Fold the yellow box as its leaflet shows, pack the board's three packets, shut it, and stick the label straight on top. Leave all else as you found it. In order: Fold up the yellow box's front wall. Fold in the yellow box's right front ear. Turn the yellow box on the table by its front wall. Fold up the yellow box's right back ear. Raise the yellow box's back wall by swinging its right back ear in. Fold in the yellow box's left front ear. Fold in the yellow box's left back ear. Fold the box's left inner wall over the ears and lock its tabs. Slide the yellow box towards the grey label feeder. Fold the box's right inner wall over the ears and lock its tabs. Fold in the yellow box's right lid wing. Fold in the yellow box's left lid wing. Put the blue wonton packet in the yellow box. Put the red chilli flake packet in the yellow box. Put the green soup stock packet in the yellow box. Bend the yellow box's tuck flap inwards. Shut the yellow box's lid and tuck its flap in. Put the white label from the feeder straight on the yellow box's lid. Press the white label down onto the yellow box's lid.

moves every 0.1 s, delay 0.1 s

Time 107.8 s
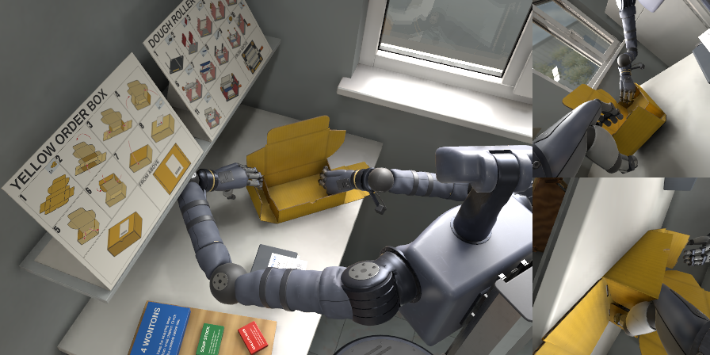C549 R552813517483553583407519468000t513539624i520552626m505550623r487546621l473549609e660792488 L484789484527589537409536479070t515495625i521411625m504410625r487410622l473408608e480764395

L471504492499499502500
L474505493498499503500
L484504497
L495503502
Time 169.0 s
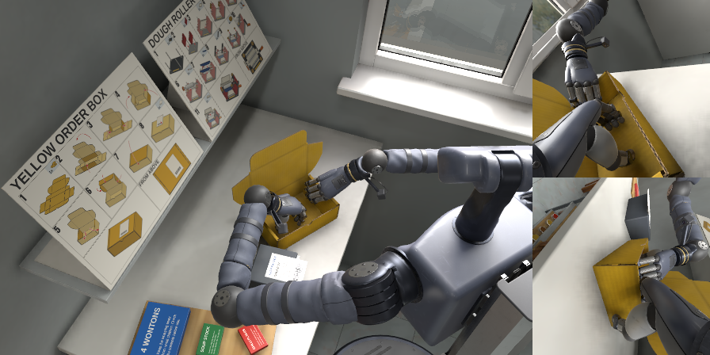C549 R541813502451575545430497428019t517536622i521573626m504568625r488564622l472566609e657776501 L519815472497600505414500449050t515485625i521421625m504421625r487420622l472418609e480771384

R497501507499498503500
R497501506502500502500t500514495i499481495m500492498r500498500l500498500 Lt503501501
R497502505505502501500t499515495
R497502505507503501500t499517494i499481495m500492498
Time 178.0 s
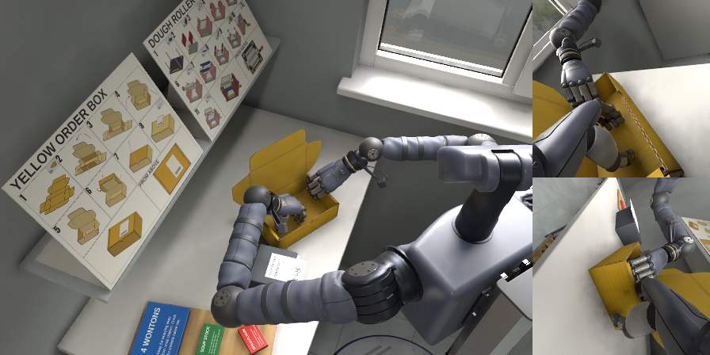C549 R541813502452583529434488425008t517538623i522562625m505560624r488561621l473562609e656768506 L519815472498600505414501449049t515485624i521421625m504421625r487420622l472418609e481771383

R496502504510503504500t499503499
R496502503511502504500 Lt498503501
R495502503511502504500
R495502503510502504500
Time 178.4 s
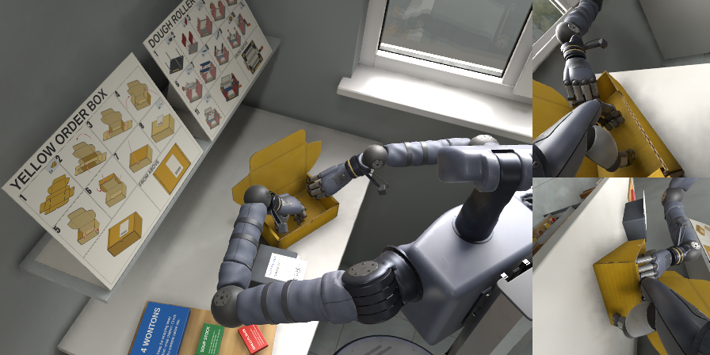C549 R541812503448574543433496426008t517538623i522562625m505560624r488561621l473562609e658769505 L518815472498600505414501448049t515485624i521420625m504421625r487420622l472418609e480771384

R495503503509502504500 Li501502501
R496504503506501502500i500498499
R497506502 Lt498503501
hold
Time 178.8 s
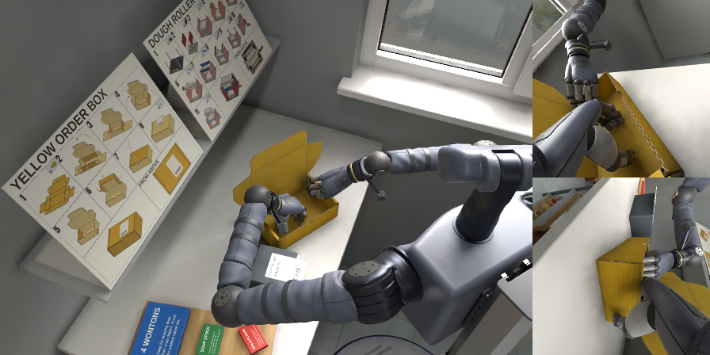C549 R540811504445565553431501428008t517538623i522562625m505560624r488561621l473562609e659772503 L519815472498600505414501448049t515485624i521421625m504421625r487420622l472418609e481771384

Lt498503501
Ri499498500 Li502501501
hold
R497507502t499503499
R497512502
R497517502
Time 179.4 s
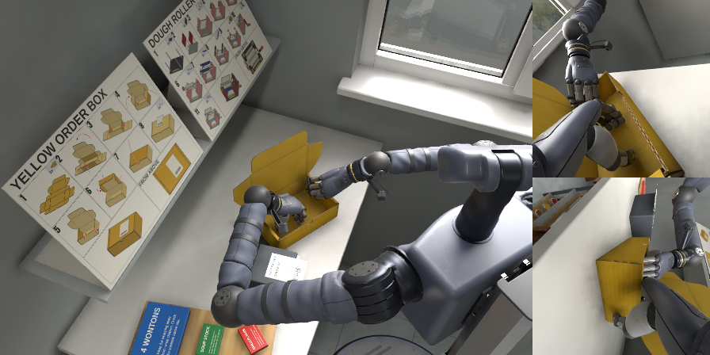C549 R540811504445565553431501428007t516538623i521561625m505560624r488561621l473562609e659772503 L519815472498600506414501448049t515485625i521421626m504421625r487420622l472418609e481771383

R497522502 Li502500501
R498525503t500504498 Li502500500
R498526503i501500500 Lt498504500
Rt502505498i501501500
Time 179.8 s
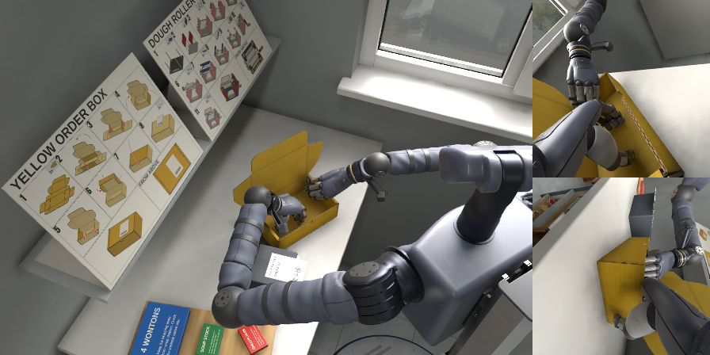C549 R540812504445566551431499428008t514537623i521560625m505560624r488561621l473562609e659772503 L519815472498600506414501448049t514485625i521421626m504421625r487420622l472418609e481771383

R498521504t503506498 Li501500500
R498514504t504507498i500501500 Lt500504501
R498505504t504508498 Li501499501
R498498504t504508498 Lt500503501
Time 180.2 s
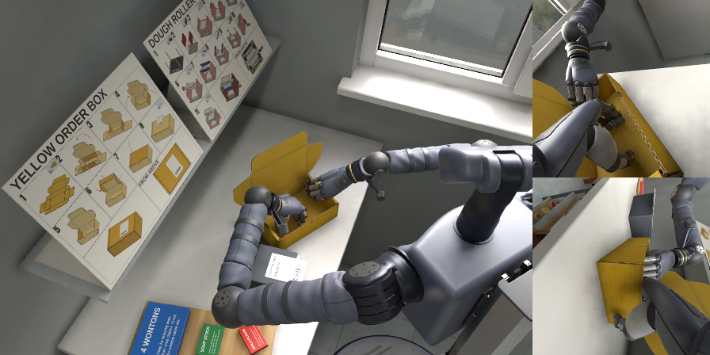C549 R540812504447567551431500428008t515538622i522561625m505560624r488561621l473562609e658771503 L519815472498600506414501449050t514485624i521421625m504421625r487420622l472418609e481771383

R497498503t503507498
Lt500504501
Li500499501
R496501501t500506498
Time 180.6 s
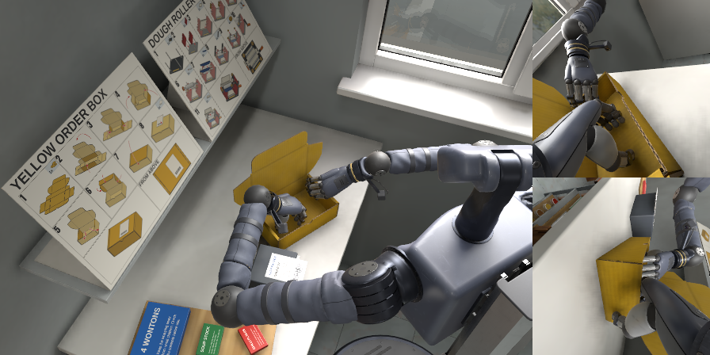C549 R540810504446565553431502428006t518540622i522562625m505560624r488561621l473562609e659772503 L519815472498600505414501449049t515485624i522421625m504421625r487420622l472418609e480771383

Rt499499499i500503500m500504500r500505500l500506500
Rt498486501i499513500m500514500r500513500l499515500
Rt497482501i499515499 Lt501504501
Rt497482502i499509500m499509501r500508500l500509500 Li499499500
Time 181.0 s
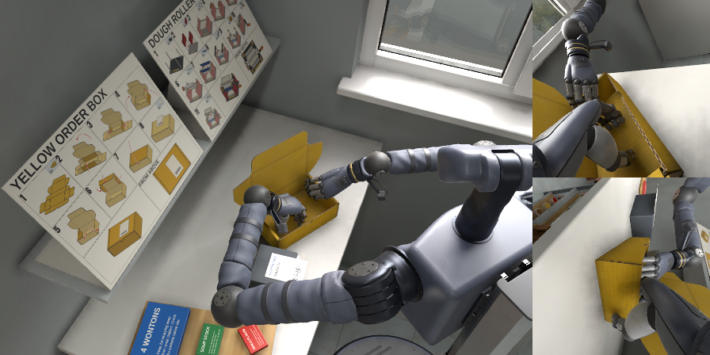C549 R540810504445564554431501428014t518536622i522566625m505565624r488566621l473568610e659772503 L519815472498600505414501449049t514485624i522421626m504421625r487420622l472418609e480771383

Rt498490501r500503500
Rt499496501i500499501
Ri500499500
R497503503 Lt502505501
hold
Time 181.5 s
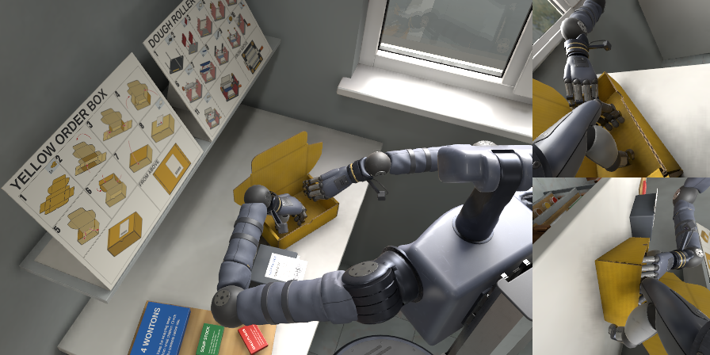C549 R540810504445564554431502428040t515519624i521574625m504574625r488574621l473577610e659772503 L519815472498600505414500449049t514485624i521420625m504421625r487420622l472418609e480771384

hold
R498500502499501498500t500495500i500505500m500505500r500505500l500505500
R500492498494502493500e495487507
R501484494489502489500 Lt503505501
R501482493487502486500r500502500 Li499499501
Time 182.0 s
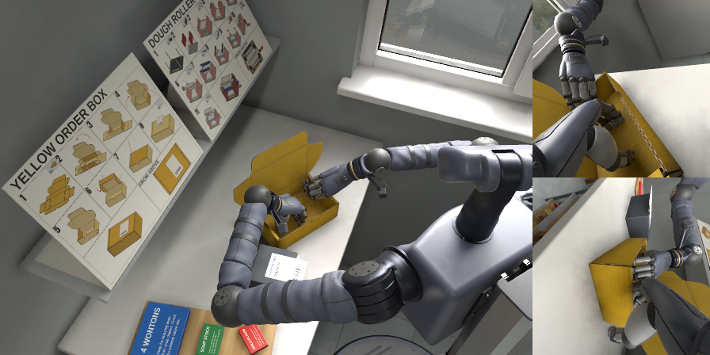C549 R541807503451571551430502429048t515515624i521579625m504578625r488579621l473581610e658770504 L519815472498600505414500449049t514485624i521421625m504421625r487420622l472418609e480771384

R502482493487503485500
R502482494487503486500
R503483496487503487500
R503486501487505490500 Lt504505501
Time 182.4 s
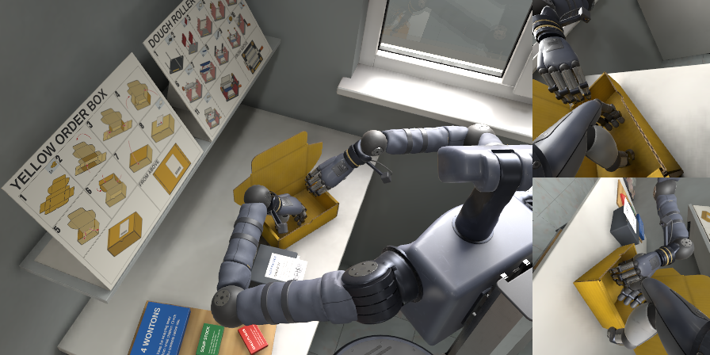C549 R544798498469588537427503431050t515514624i521579625m504579625r488580621l473582610e653761509 L519815472498600505414501449049t514485624i521421625m504421625r487420622l472418609e481771384

R503490505486508494500
R503493508485510498500 Lt504506501
R504495511485512501500 Li500499501
R505497513486512502500
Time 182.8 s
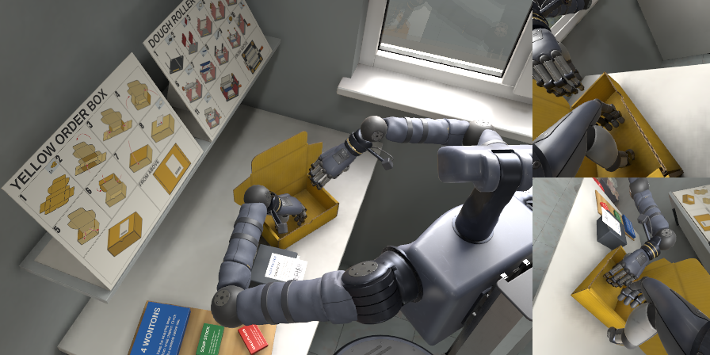C549 R547793498479596521419495441050t515514624i521579625m504579625r488580621l473582610e652757510 L519815472498600505414501449049t514485624i521421625m504421625r487420622l472418609e481771384

R504498513486512502500
R504497513486512501500 Lt504505501
R505497513486512501500
R505497514486512502500
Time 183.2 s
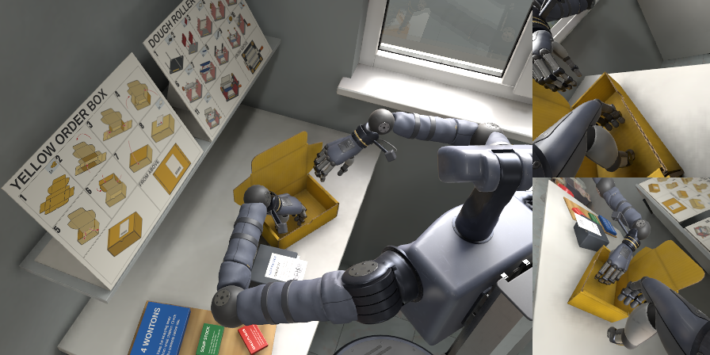C549 R551791502479598504410482460050t515514624i521579625m504579625r488580621l473582610e658759509 L519815472498600505414501449049t515485624i521421626m504421625r487420622l472418609e481771384

R505498513486512502500 Lt505506501
R505498513486512501500
R504497513486512501500
R504498513485512501500
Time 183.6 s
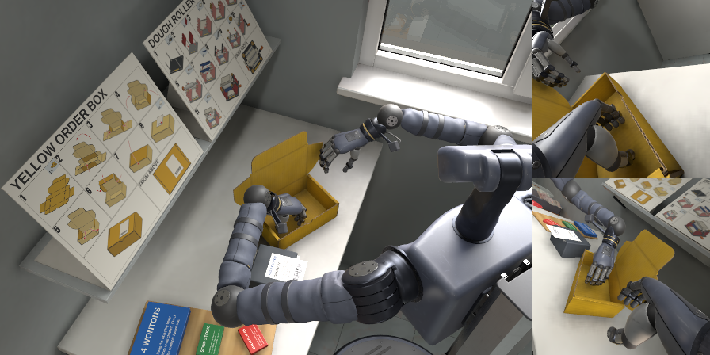C549 R555788506475596487405473483050t515514624i521579625m504579625r488580621l473582610e665761507 L519815472498600506414501449049t515485624i521421626m504421625r487420622l472418609e481771384

R504498513486512502500 Li499498500
R504499513486512502500e513500497
R503499513486512501500
R501499513486512501500
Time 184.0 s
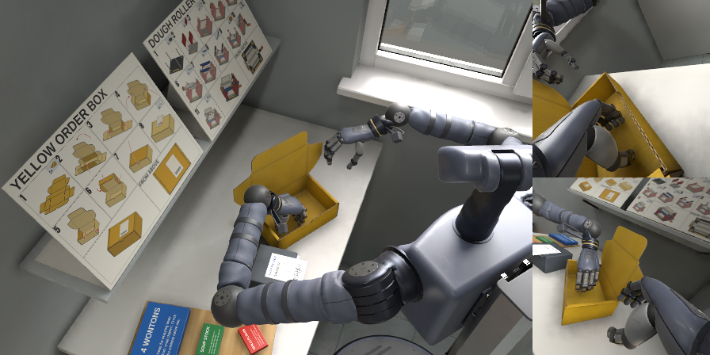C549 R557787510469591474405469504050t515514624i521579625m504579625r488580621l473582610e670762506 L519815472498600505414501449049t515485624i521421625m504421625r487420622l472418609e481771384

R499500513486512502500 Li498498501
R498501514486512502500
R497501515486512501500
R494501518486513500500
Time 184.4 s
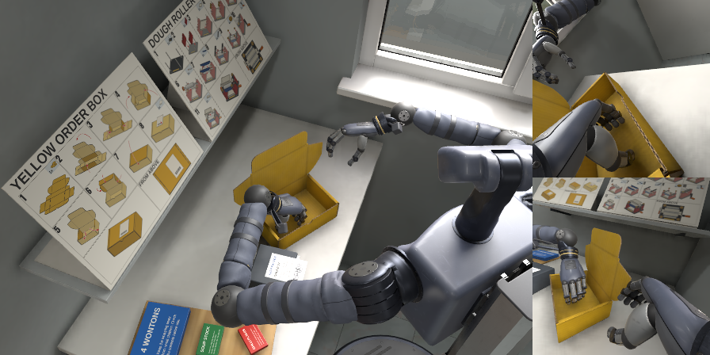C549 R558785515459582460410470531050t515514624i521579625m504579625r488580621l473582610e674763504 L519815472498600505414501450049t514485624i521421625m504421625r487420622l472418609e481771384

R490502521487513500500
R485503522487513500500 Lt506505501
R482504521487513500500 Li499497501
R480505522487514500500
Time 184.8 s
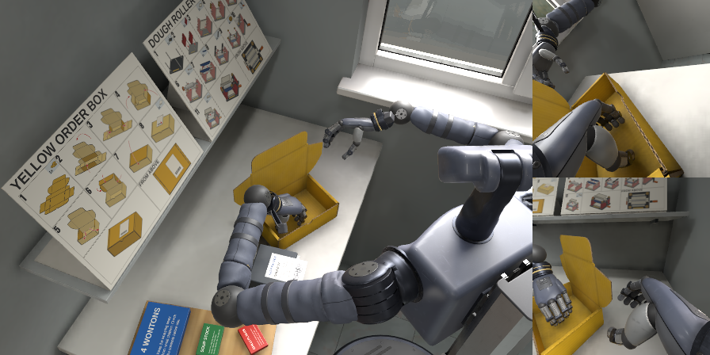C549 R554784522450573453418478554050t515514624i521579625m504579625r488580621l473582610e672763505 L519815472498600505414501450049t514485624i521421626m504421625r487420622l472418609e481771384

R480506522487514499500e486497505 Li499497500
R480506522487513499500e486495505
R479505520488513500500 Li499497500
R478505516489513500500 Lt507506501
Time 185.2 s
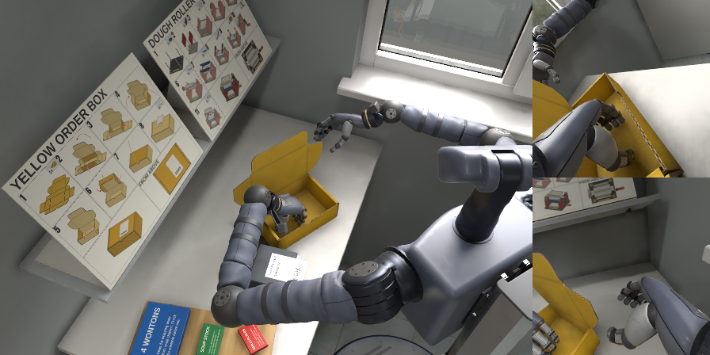C549 R547785530441564451430490570050t515514624i521579625m504579625r488580621l473582610e666762506 L519815472498600505414501450049t514485624i521421625m504421625r487420622l472418609e481771384

R477505508490510500500
R476504496495506500500
R478503485
R491502478
